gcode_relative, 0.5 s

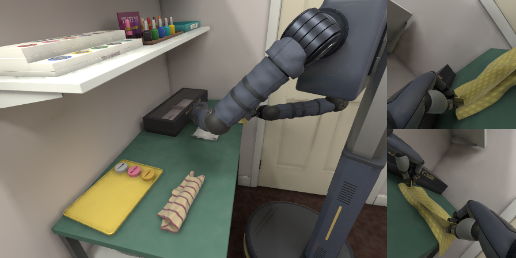R 439 -85 490, 52 -21 -82, 76 -31 57, 0, tips 14 46 125, 23 52 126, 3 50 126, -12 47 122, -28 49 109. L 614 32 490, 33 -46 -82, -48 67 -57, 0, tips 14 -38 126, 20 -50 125, 4 -49 125, -13 -47 122, -28 -49 110. Base. Camera -128 812 1021, 64 -59 -50, -70 -71 -6

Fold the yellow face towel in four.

T1 G91 G1 X-1.0 Y1.6 Z-5.0 A0.0 B0.4 C0.0 S0.0
T2 G91 G1 X-0.7 Y2.5 Z-5.0 A0.3 B0.5 C-0.1 S0.0
